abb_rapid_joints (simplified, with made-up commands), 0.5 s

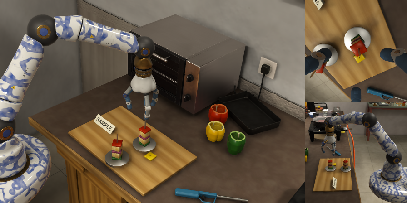R joints -6 31 -39 85 20 69 24, 530 -180 195, 2 -2 -100, 50 -86 3, 84, tips 0 -50 146, 43 25 147, -43 25 146. Torso joints 588. Camera -311 -1024 1058, 60 57 -57, 71 -70 5
MoveAbsJ [-6.0,31.1,-38.7,85.3,19.6,69.0,24.5], v10, fine, tool0;
g_MoveTo 83.7;
Set_thumb [0.0,-50.5,146.3];
Set_index [42.8,25.0,146.7];
Set_middle [-42.9,24.7,146.3];
Set_torso [588.4];

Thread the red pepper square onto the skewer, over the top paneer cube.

MoveAbsJ [-9.2,25.4,-40.1,91.1,16.6,68.9,26.2], v80, fine, tool0;
g_MoveTo 84.9;
Set_thumb [0.0,-50.8,146.3];
Set_index [44.0,25.0,146.3];
Set_middle [-43.8,25.1,146.3];
